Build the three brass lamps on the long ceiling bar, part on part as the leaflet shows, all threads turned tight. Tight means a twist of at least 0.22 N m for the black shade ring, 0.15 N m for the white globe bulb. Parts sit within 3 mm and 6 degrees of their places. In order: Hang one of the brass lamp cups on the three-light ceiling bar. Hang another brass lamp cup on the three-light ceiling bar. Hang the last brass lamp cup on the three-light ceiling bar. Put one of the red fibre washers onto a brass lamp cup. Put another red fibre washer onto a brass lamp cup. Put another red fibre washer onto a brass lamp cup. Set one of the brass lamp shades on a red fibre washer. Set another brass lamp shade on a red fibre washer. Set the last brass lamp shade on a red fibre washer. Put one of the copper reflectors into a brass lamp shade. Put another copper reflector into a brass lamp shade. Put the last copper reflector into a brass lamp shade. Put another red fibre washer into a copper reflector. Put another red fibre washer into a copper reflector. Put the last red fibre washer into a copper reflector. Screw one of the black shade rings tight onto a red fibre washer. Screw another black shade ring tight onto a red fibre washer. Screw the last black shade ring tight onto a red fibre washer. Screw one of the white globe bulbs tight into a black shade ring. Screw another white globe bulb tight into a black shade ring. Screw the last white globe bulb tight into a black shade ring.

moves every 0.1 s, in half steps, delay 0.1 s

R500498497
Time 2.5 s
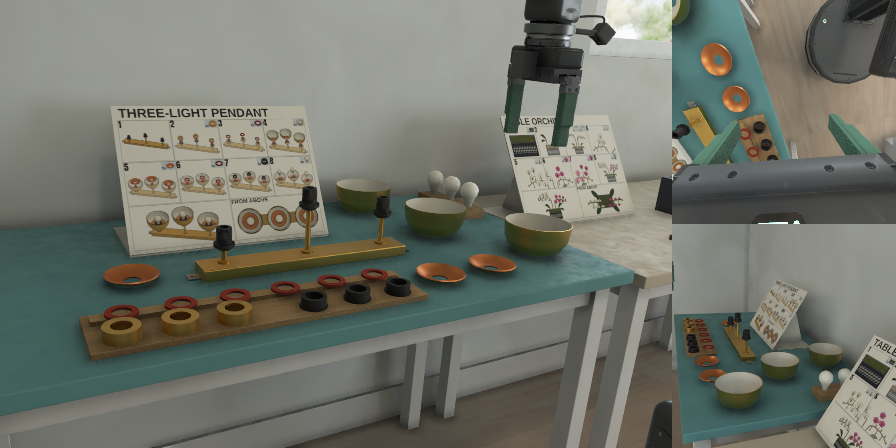C518 R571537476500600500529500404110e609449397

B501500498
B503499492
B506497483
B510495474
B513494466
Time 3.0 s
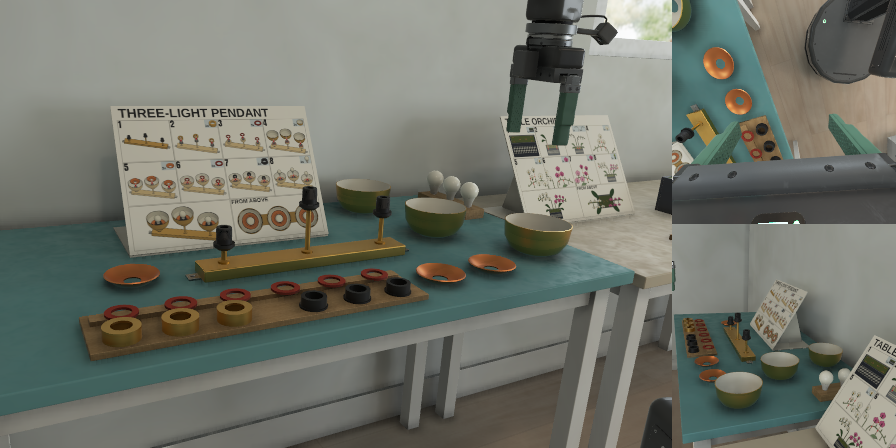C518 R572537479500600500526500403110e608449398

B515493458
B518491451
R501500498 B521490444
B523489437
B524488432
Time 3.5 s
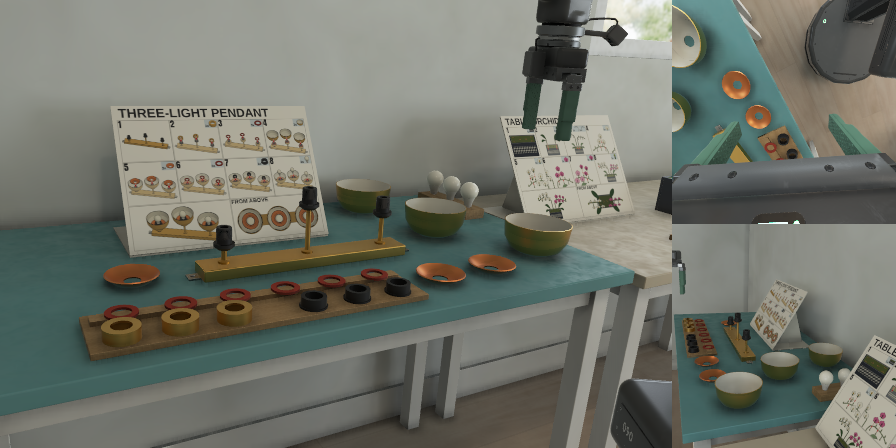C518 R581537493500600500509500400110e602449406

B526486427
B528485423
B529485420
B529485418
B530485416
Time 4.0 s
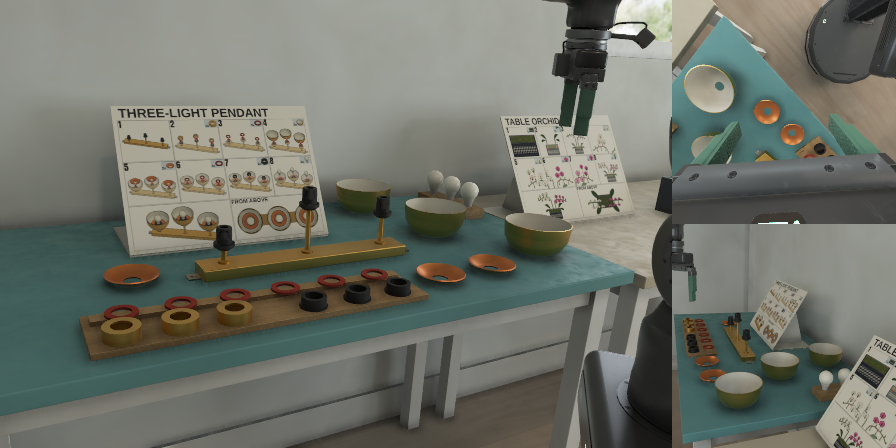C518 R598537509500600500484500401110e597449421

B530484416
B530484416
B529484417
B529485419
B528486423
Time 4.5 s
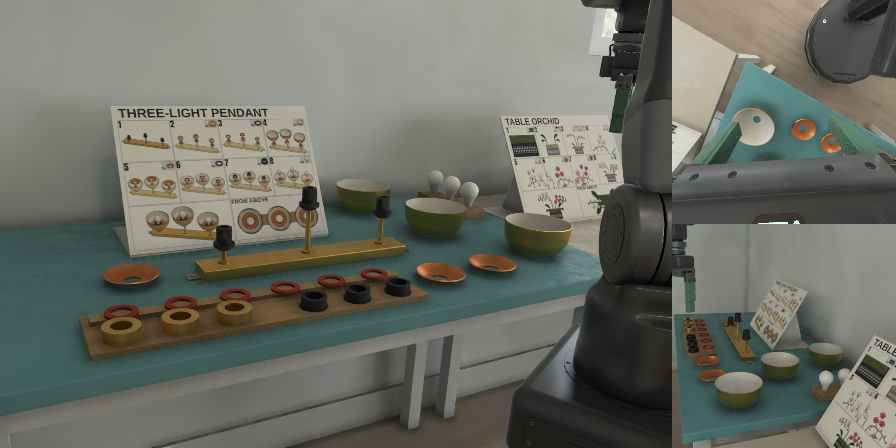C518 R624537523500600500454500411110e595449439

B527487427
B525487431
B523488437
B520490443
B518491450
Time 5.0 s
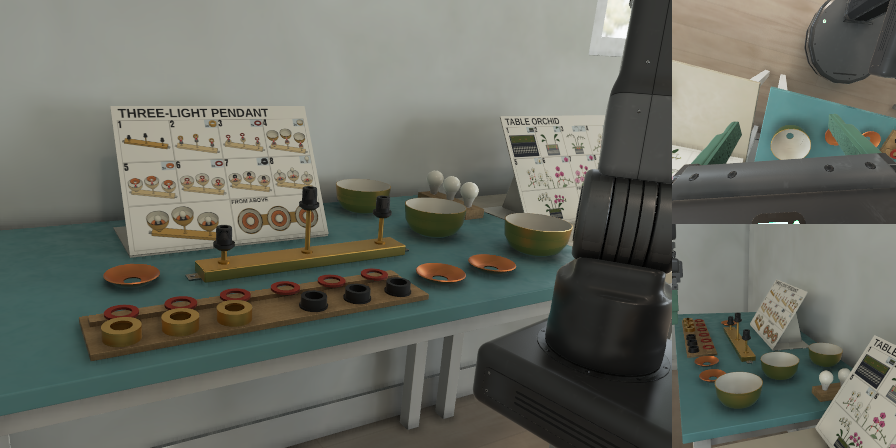C518 R650537528500600500431500428110e599449455

B516492457
B513494465
B510496473
B506497481
B503498490
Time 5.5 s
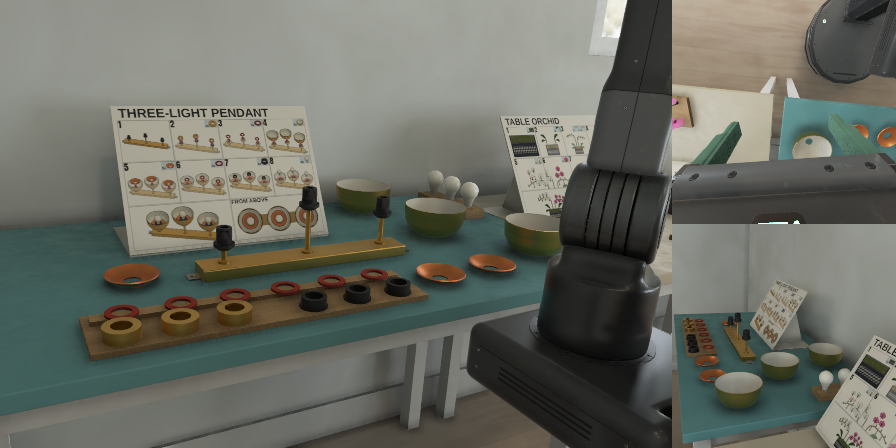C518 R662537528500600500422500438110e602449463

hold
hold
hold
R480504497500500500460
R456510492500500500460
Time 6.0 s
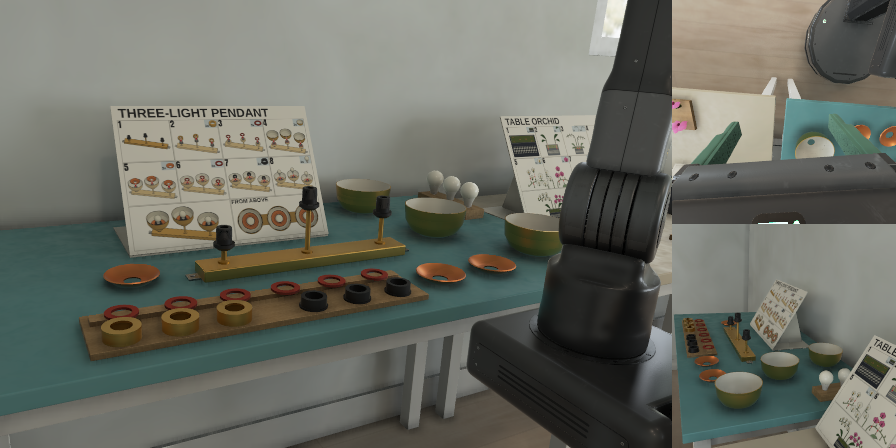C518 R663537527500600500421500439110e603449464

R425516486500500500460
R400522483500500500460
R386528479500500500480
R378530476
R375530476
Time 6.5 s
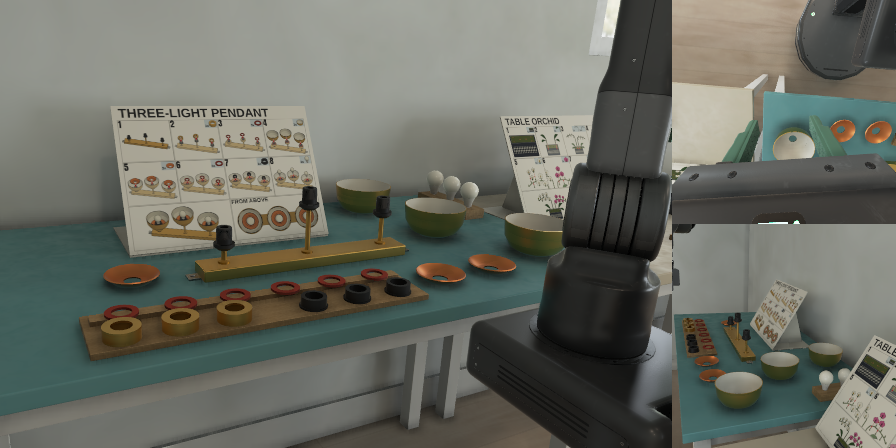C518 R640543523500600500421500439062e594447454

R374530475
R375532474
R376532472
R377532470
R377530470
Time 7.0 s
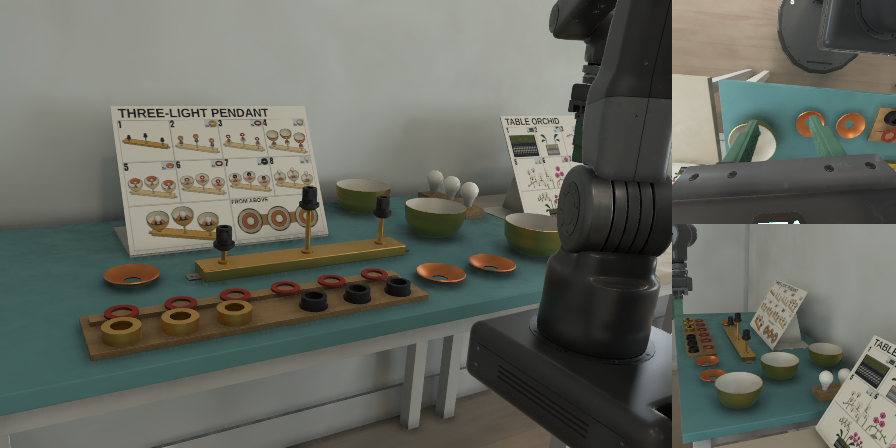C518 R607551515501600500421500439062e589446439

R376530469
R376532469
R377532468
R377532468
R376530465
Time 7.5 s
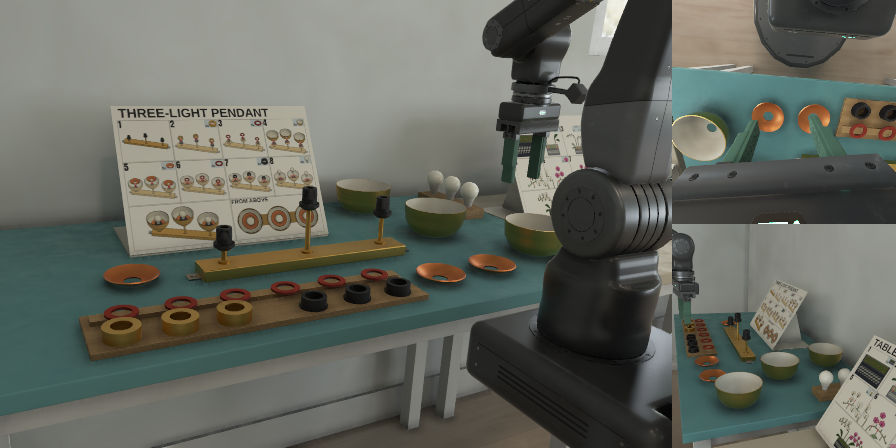C518 R578559507501600500421501439062e594447434

R376530465
R378532463
R376532462
R377532460
R377532460
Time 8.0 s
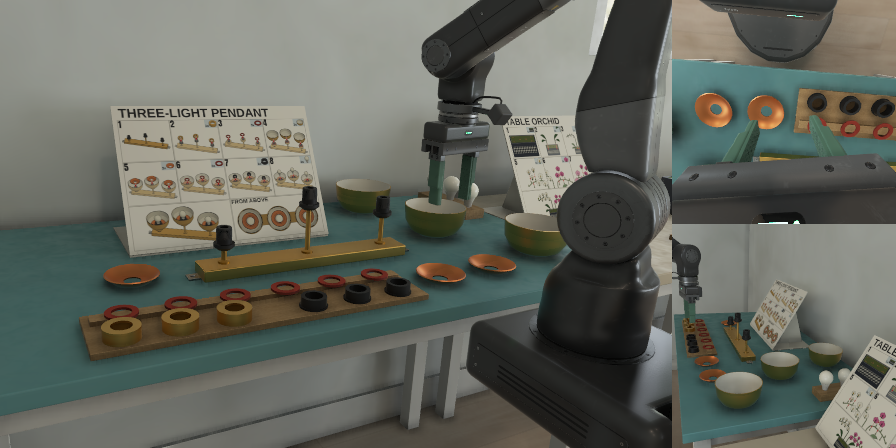C518 R543568495501600500421501439062e589446444

R378532459
R378532456
R379532454
R379530454
R379530454
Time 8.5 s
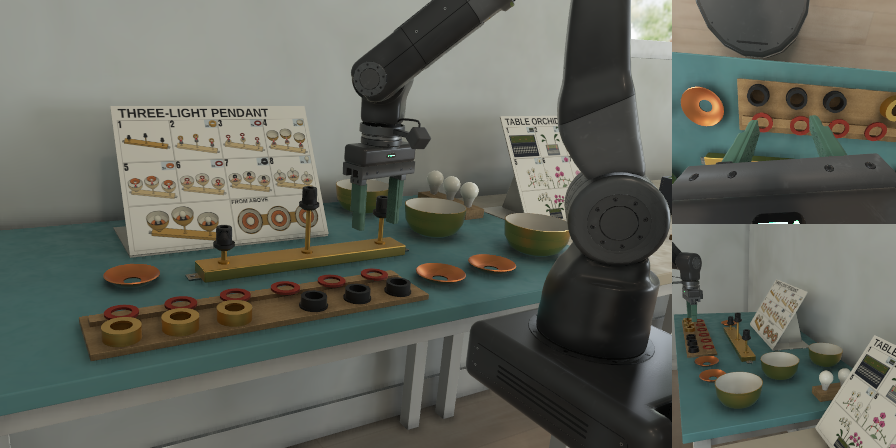C518 R512577483501600500421501439062e567449450

R380532453
R382532451
R382532451
R383532450
R384532448
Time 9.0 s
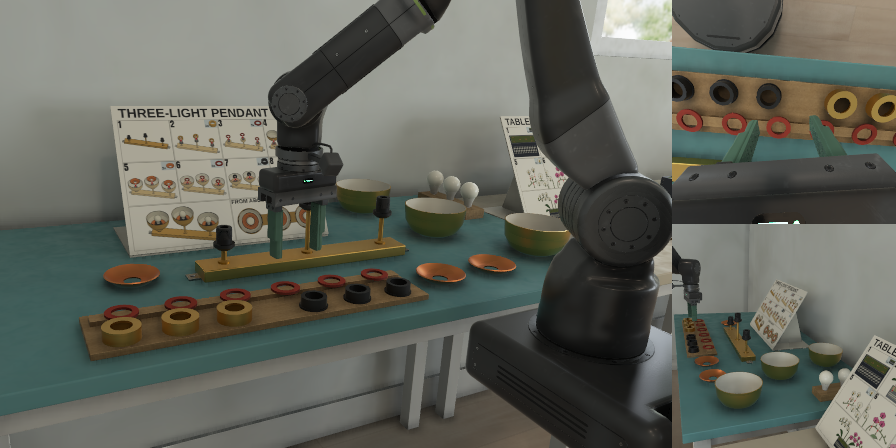C518 R481585469501600500421501439062e542457448

R384532448
R385532446
R391530448
R402526451
R425520464
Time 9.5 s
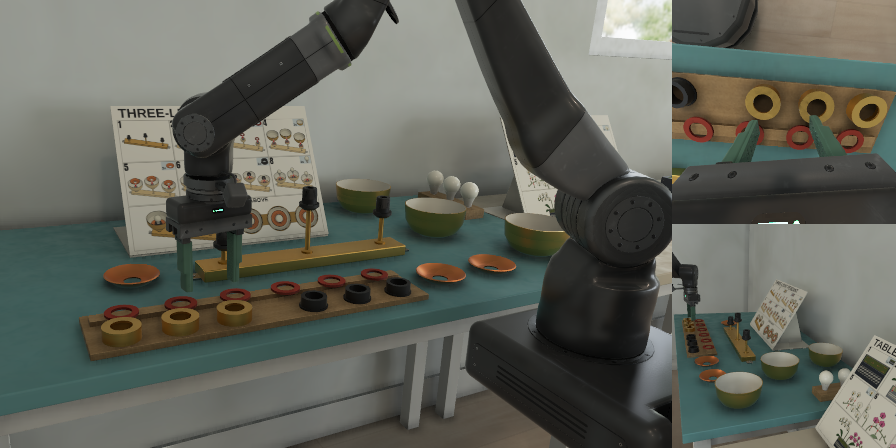C518 R455593456501600500421501439062e521471441

R451514476
R477506488
hold
hold
hold
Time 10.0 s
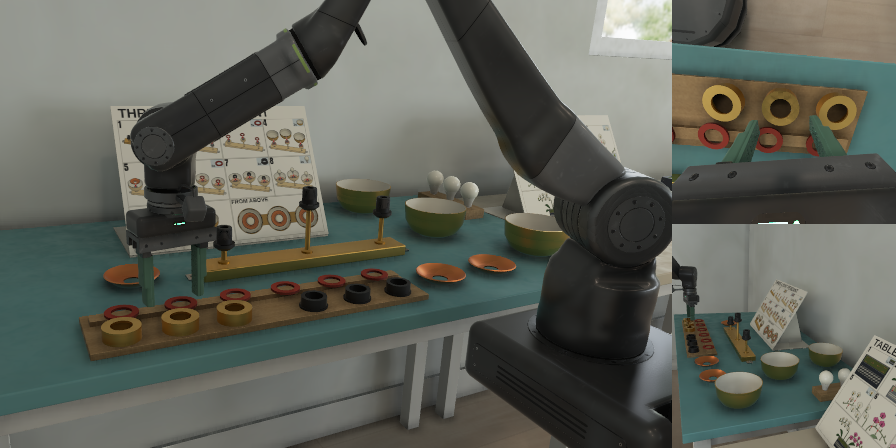C518 R443597450500600500421500439062e513478438

hold
R502498501
R503498502
hold
R502498501
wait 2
R509506494
R515516486
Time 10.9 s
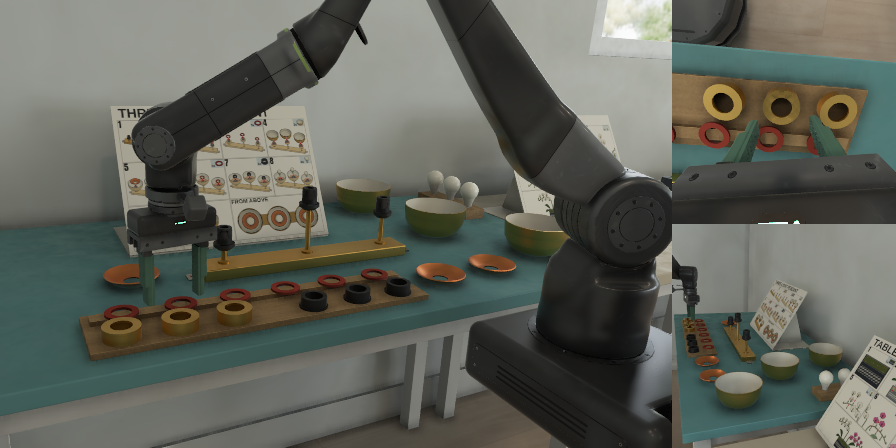C518 R443596450500600500421500439062e513478438

R515528486
R512534491
R505530496
R501520498500500500496
R501510498
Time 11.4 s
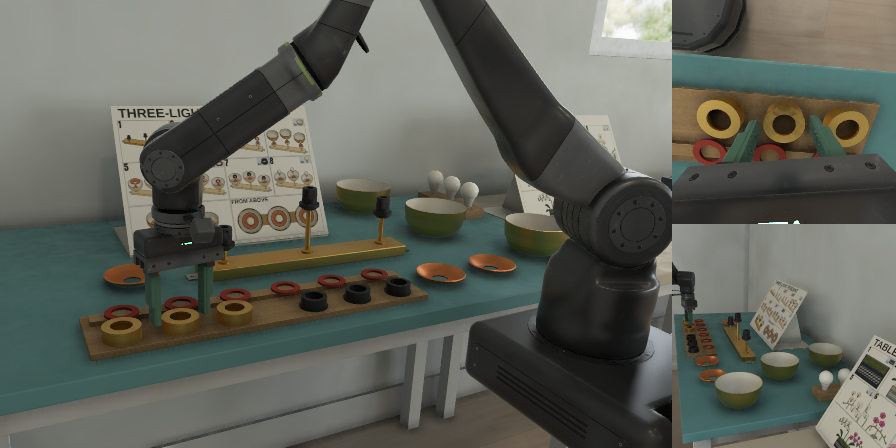C518 R445603448500600500421500439062e511480437

R503502500
R503498500500500500496
R502498501
R502498501500500500496
hold
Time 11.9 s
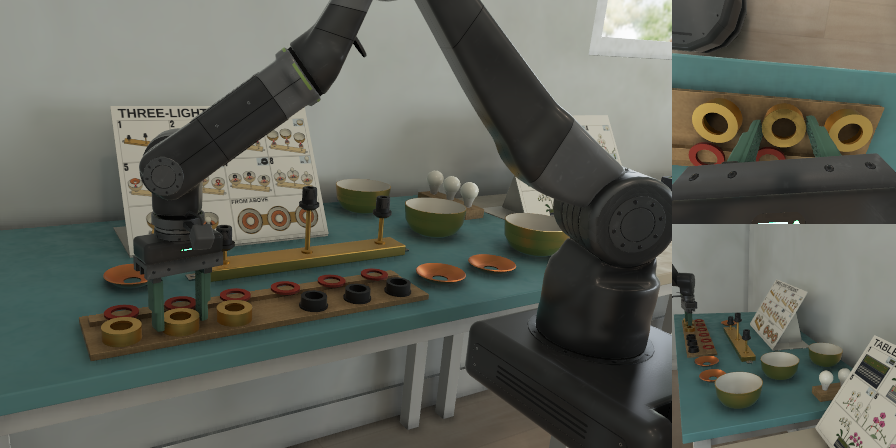C518 R445605448500600500421500439054e510481437

R503498500500500500496
hold
R500498500500500500496
R500496500
R501478506
R504458515
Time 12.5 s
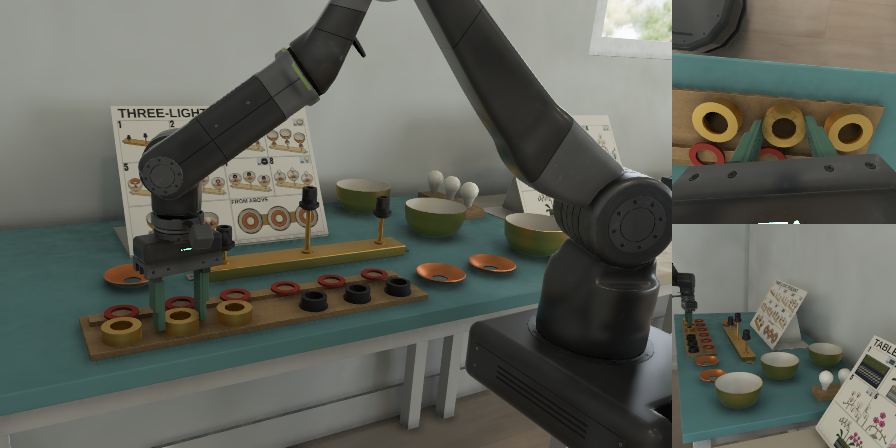C518 R445604448501600500421500439051e510481437

R504444545
R505440576
R506442605
R507448620
R508452626
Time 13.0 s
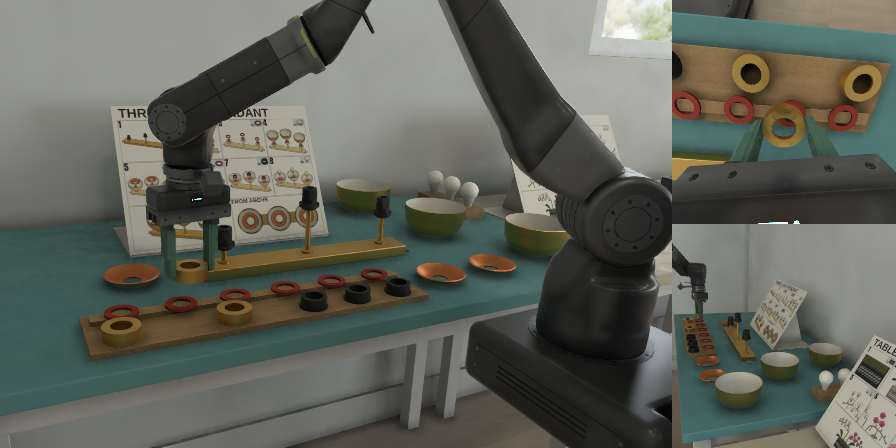C518 R446591463500600500421500439051e516475445

R507454628
R507460628
R506468625
R507480608
R506490585
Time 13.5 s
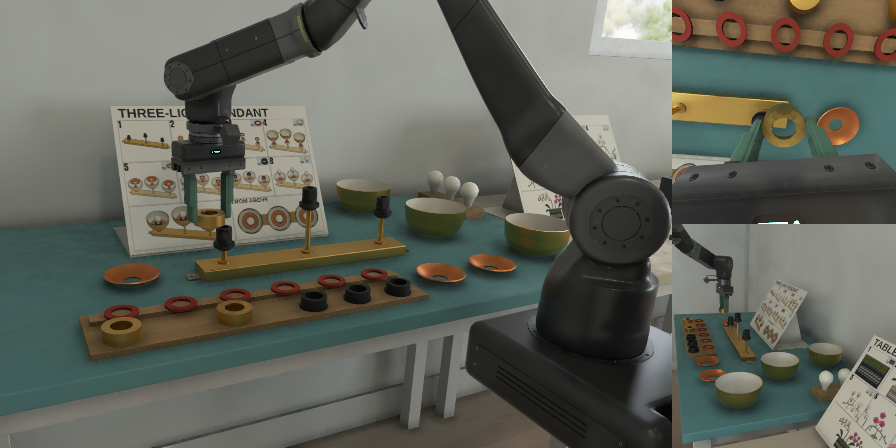C518 R447580500500600499421500439051e518475461

R506496562
R505496544
R503498522
hold
hold
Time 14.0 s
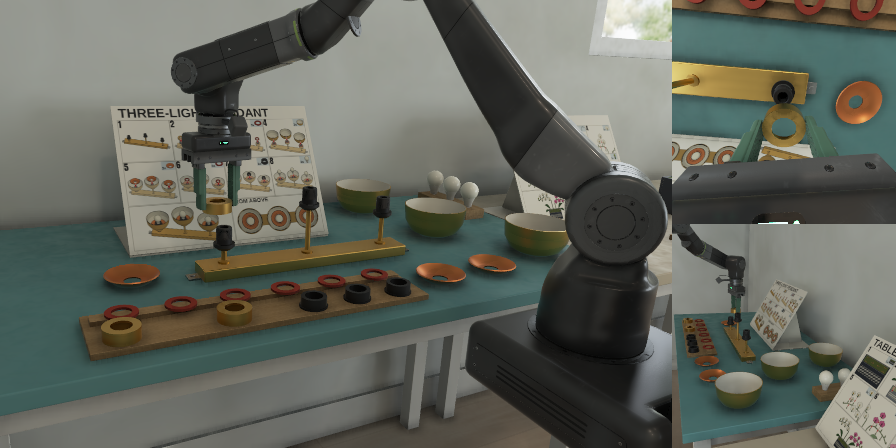C518 R447580512500600500421500439051e517478469

hold
hold
hold
R504498498
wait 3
R507502490
R514510481
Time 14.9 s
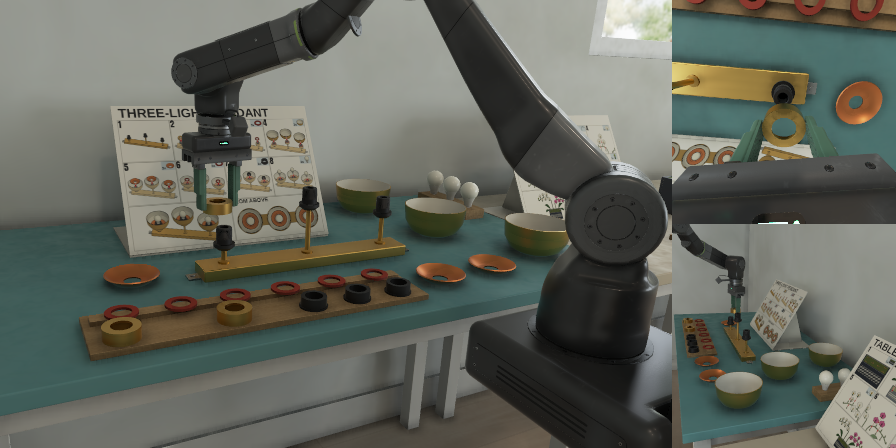C518 R447580512500600500421500439051e517478469

R519522474
R519532474
R513534482
R508528493
R504520498
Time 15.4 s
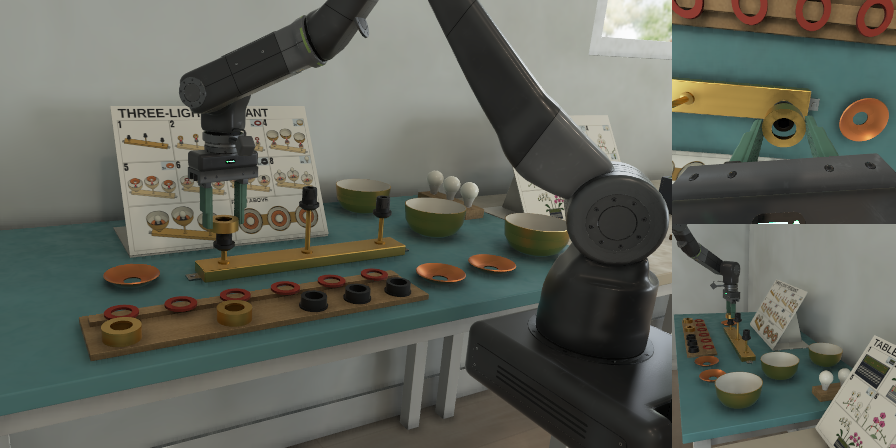C518 R451587507500600500421500439051e518477467

R503514500
R501516498
R501524498
R503528500
R503526500
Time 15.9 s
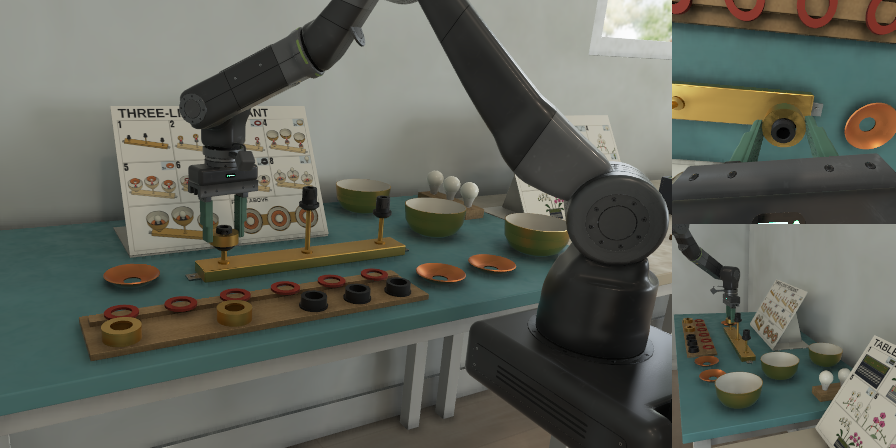C518 R451592507500600500421500439051e515480468

R503516500
hold
hold
R501498498500500500510
R501498498500500500509
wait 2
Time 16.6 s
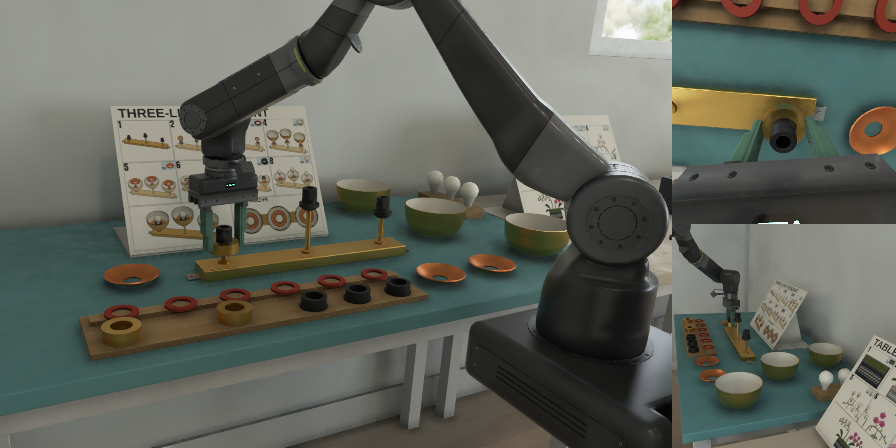C518 R451596507501600500421500439051e514481468

hold
hold
R503494500
R503476500
R501456498
R499440492
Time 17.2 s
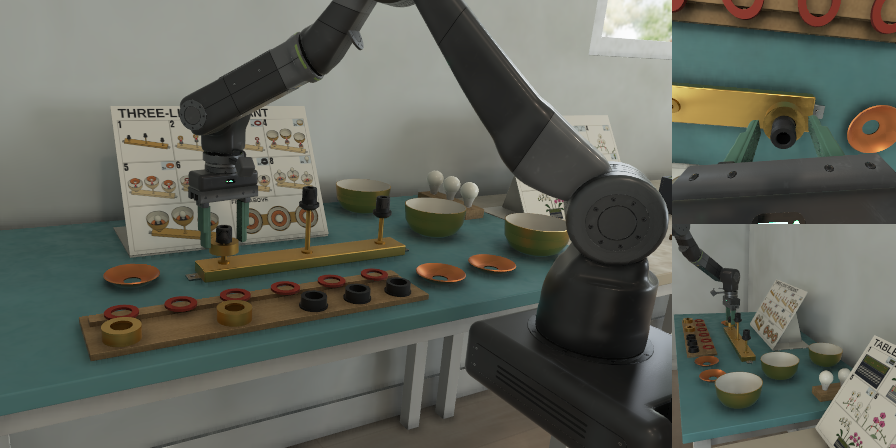C518 R451595507501600500421500439060e515481468

R494438475500500500503
R484452445
R472474417
R464498395
R460516383
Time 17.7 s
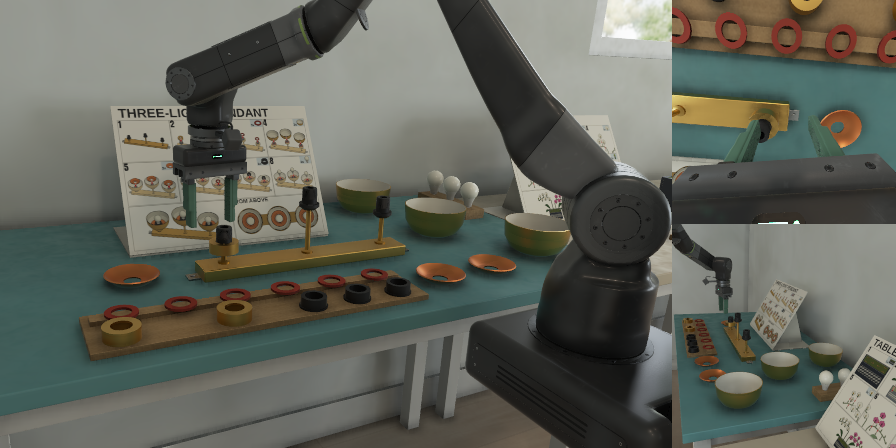C518 R446582493501600500421500439060e518475461

R460528377
R458532376
R457532378
R458532379
R462530384
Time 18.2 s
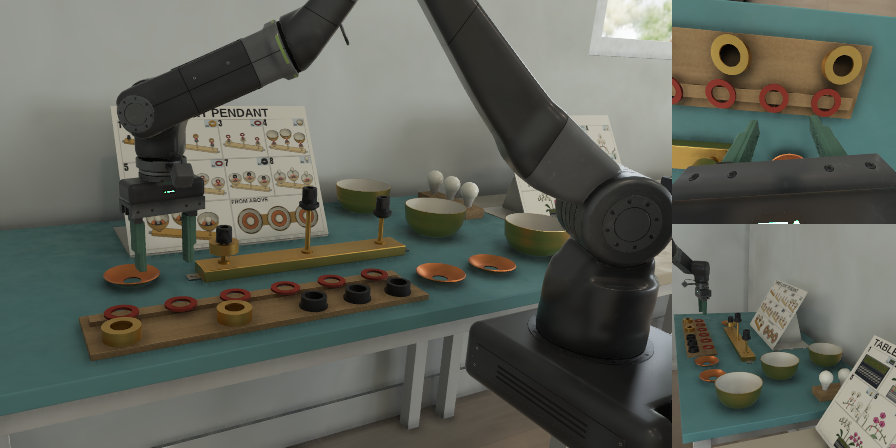C518 R435590460501600500421501439063e511480445

R465528394
R473522420
R482514447
R492506474
hold
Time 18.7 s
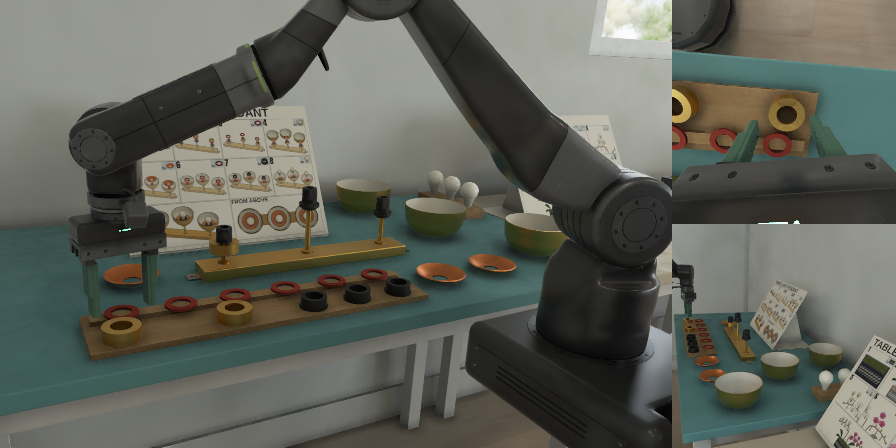C518 R428596438501600500421501439063e506487432

hold
R502498501
hold
hold
hold
R500498503
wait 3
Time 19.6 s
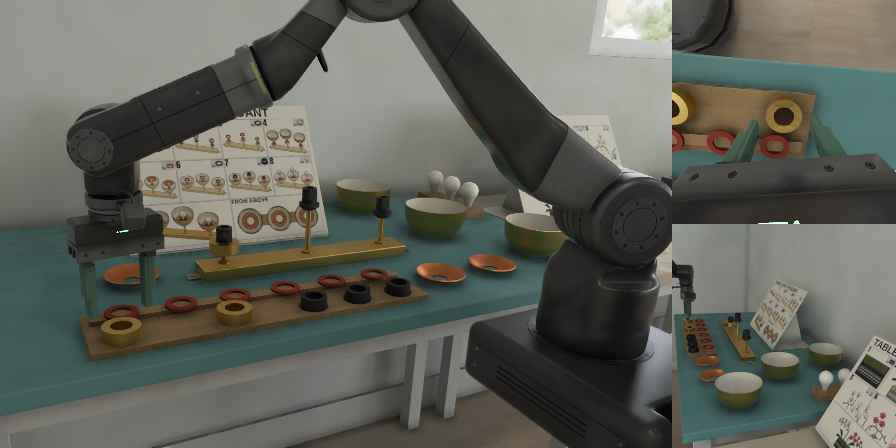C518 R428596438501600500421500439063e505487432

R503510500
R503522500
R503530500
R501530498
R501526498
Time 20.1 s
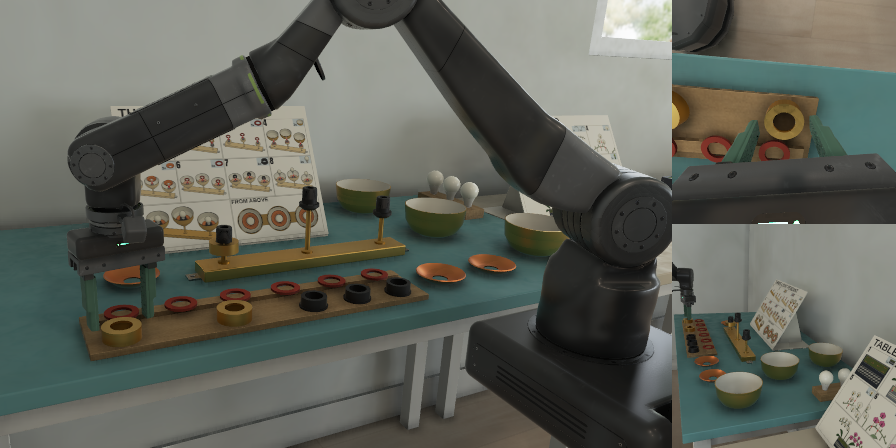C518 R428601438501600500421500439063e504489432

R503518500502500501496
R502508501
hold
hold
R502498501500500500496
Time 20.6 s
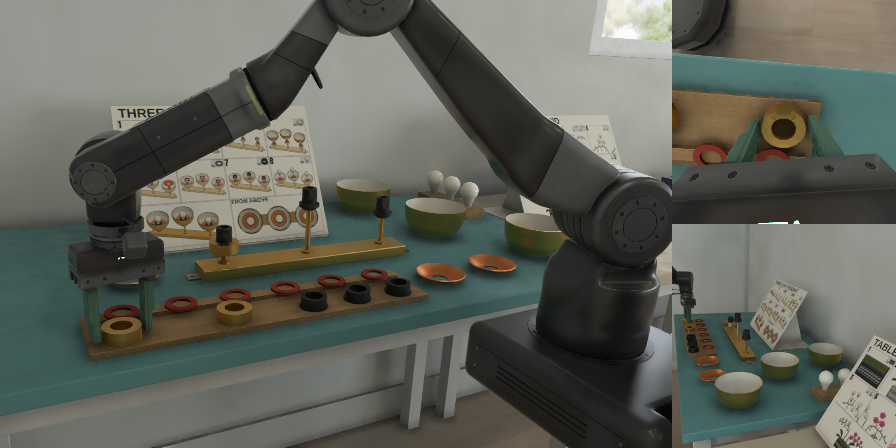C518 R428605438500600501421500439059e502491431

hold
R503498500499500502496
hold
R503498500500500500496
hold
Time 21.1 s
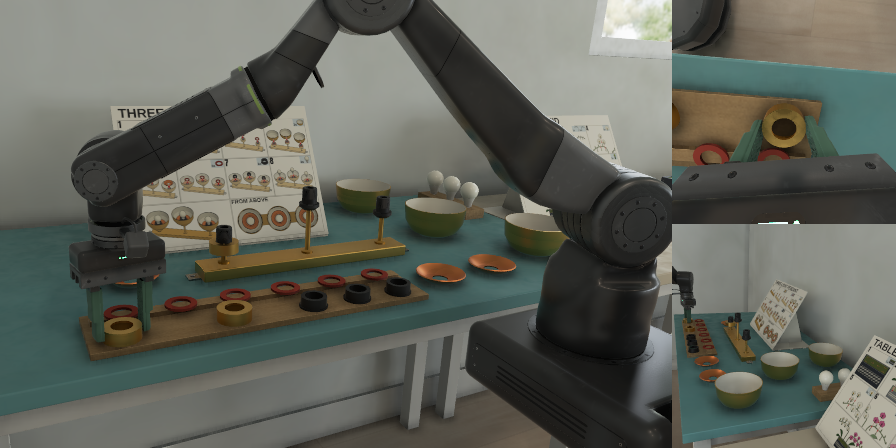C518 R428605438500600500421500439051e503491431

R502494501500500500496
R504480505
R507462510
R520448530500500500505
R535442554
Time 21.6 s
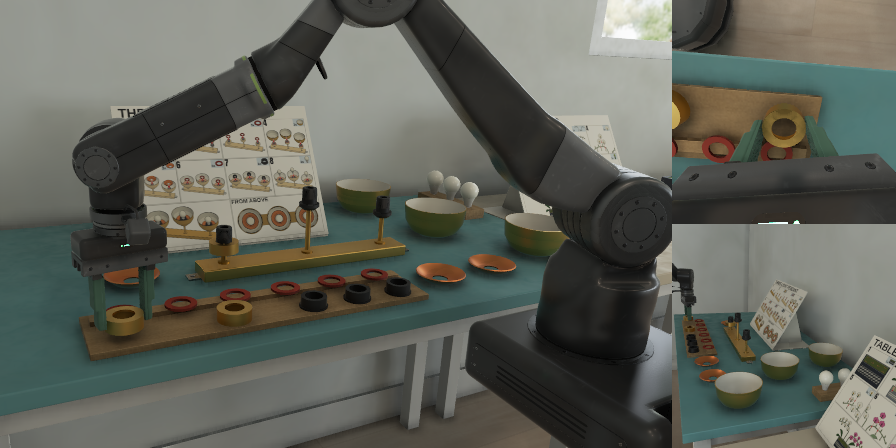C518 R429600440500600500421500439051e504489432

R551446578
R560454593
R564458601
R564458601
R564458601
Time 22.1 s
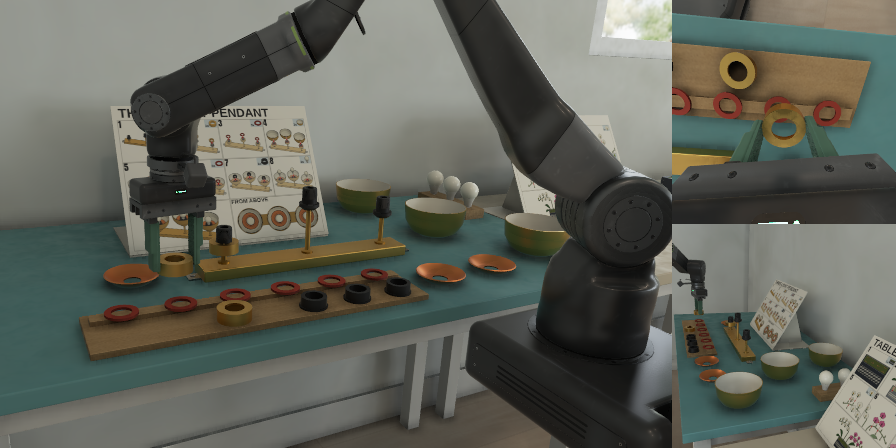C518 R442587463500600500421500439050e515476443

R566458599
R566458599
R564458601
R564458601
R566458599
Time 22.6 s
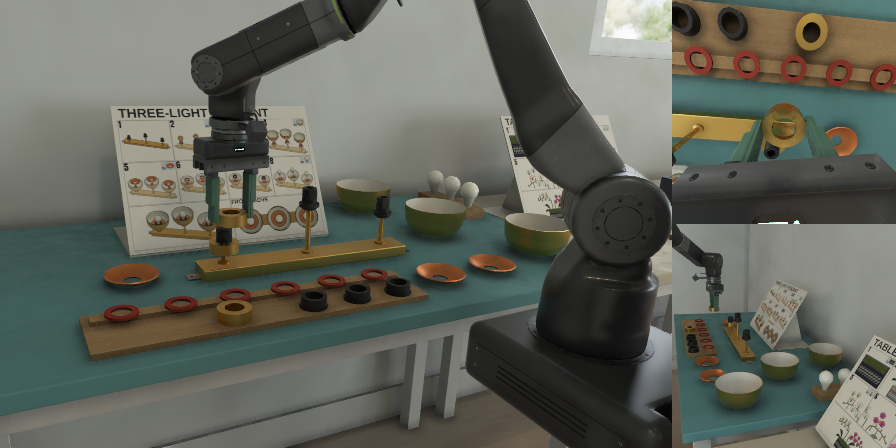C518 R457577487500600500421500439050e527467456

R566458599
R564458601
R563462600
R562470594
R553482580
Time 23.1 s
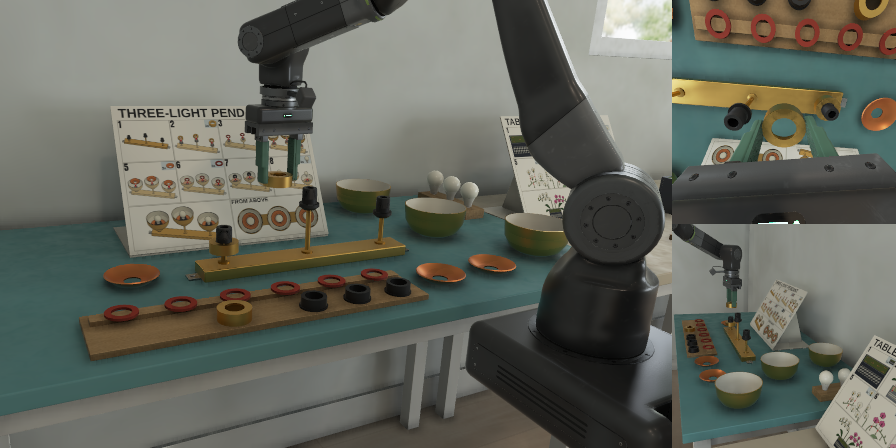C518 R475566517500600500421500439050e538462467

R542490564
R531494546
R523496532
R514498515
hold
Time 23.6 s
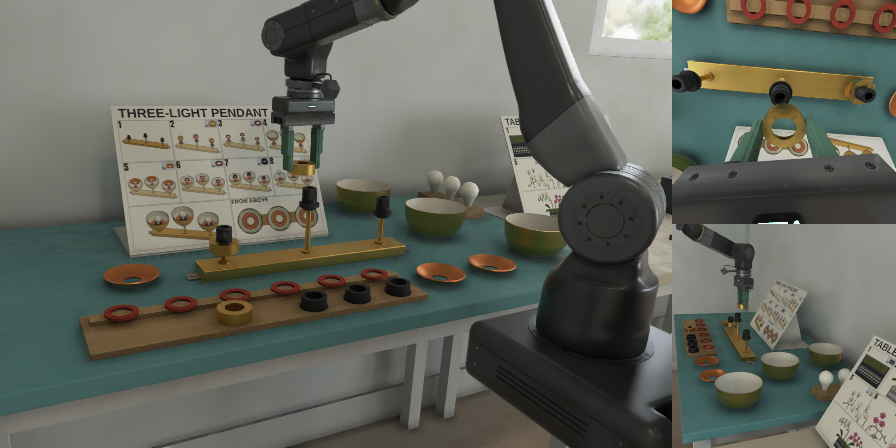C518 R483564531500600500421500439050e542462473

hold
R501498498
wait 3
R502498497
hold
hold
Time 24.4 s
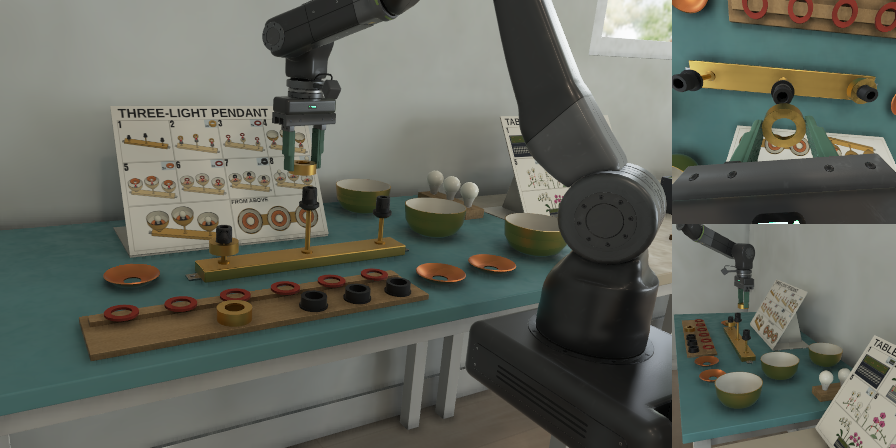C518 R483564531500600500421500439050e542462474

hold
R509504492
R516514482
R519524474
R519532474
R515534484
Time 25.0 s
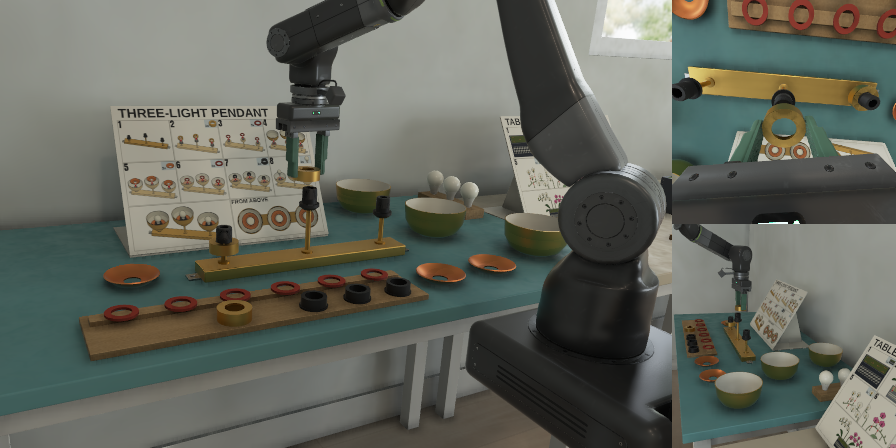C518 R485567529500600500421500439050e543461472

R508530493
R502520497
R501514498
R503518500
R503524500
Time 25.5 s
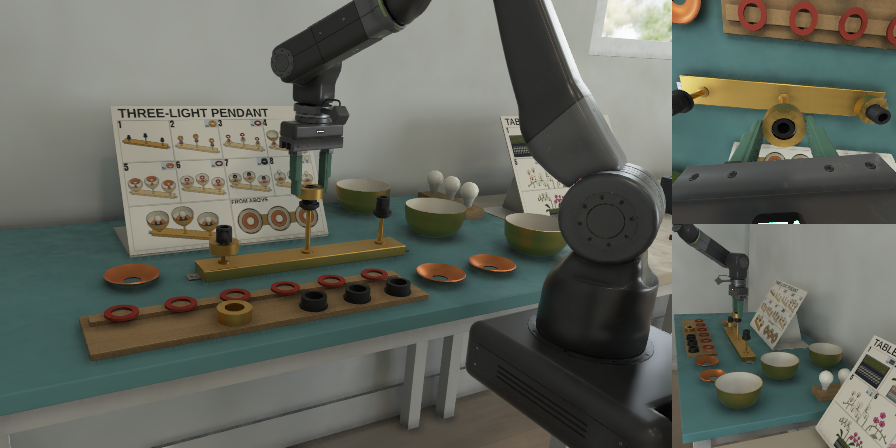C518 R487574526500600500421500439050e541462473

R503528500
R501526498
R501516498
hold
hold
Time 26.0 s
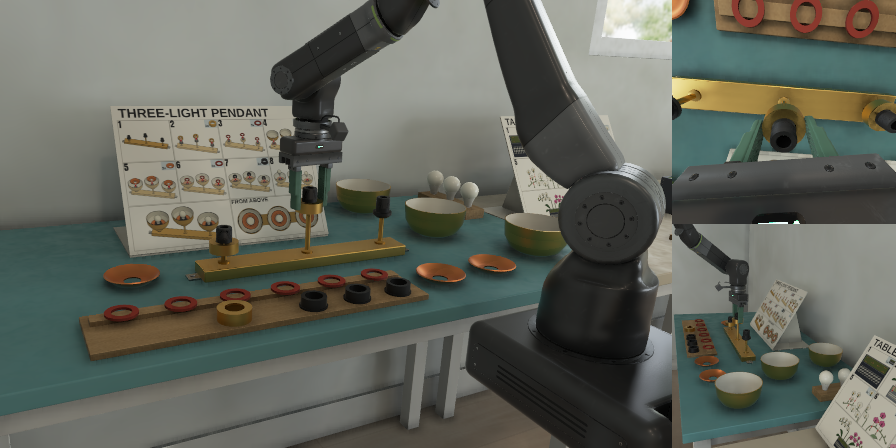C518 R487581526500600500421500439050e538465475

R503498500500500500510
hold
hold
hold
R501496498
R501480498
